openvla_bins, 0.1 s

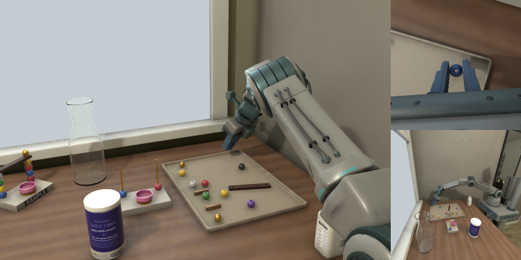R 111 48 1210, -32 67 67, 73 -27 62, 20. Base. Camera 541, -2 -93 -36

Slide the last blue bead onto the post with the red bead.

119 125 116 128 126 127 38 128 128 128
